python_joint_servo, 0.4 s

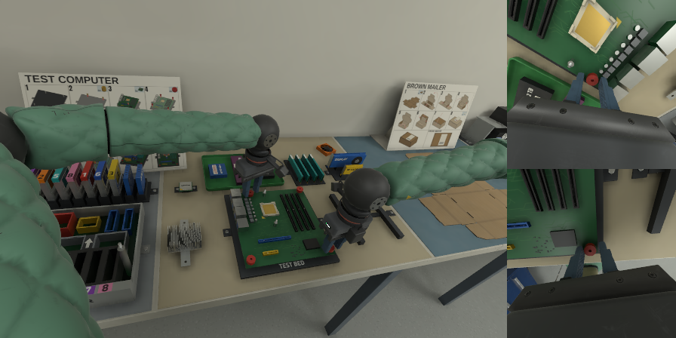R joints 92 46 -102 138 -98 82 -96, 495 -112 848, 0 0 -100, 15 -99 0, 28. L joints 93 35 -101 109 89 -80 97, 712 57 851, 0 0 -100, -38 93 0, 28. Torso joints 585. Base. Camera 208 247 1380, 72 -27 -64, -23 -96 14
right.servo_j([1.598, 0.801, -1.787, 2.413, -1.714, 1.429, -1.670])
right.gripper.move(0.028)
left.servo_j([1.625, 0.606, -1.771, 1.910, 1.548, -1.398, 1.689])
left.gripper.move(0.028)
torso.move(0.585)
base.move(0.000, 0.000, 0.000)

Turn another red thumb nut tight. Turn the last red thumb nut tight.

right.servo_j([1.599, 0.799, -1.793, 2.412, -1.717, 1.424, -1.955])
right.gripper.move(0.011)
left.servo_j([1.614, 0.607, -1.761, 1.909, 1.541, -1.406, 1.975])
left.gripper.move(0.011)
torso.move(0.586)
base.move(0.000, 0.000, 0.001)
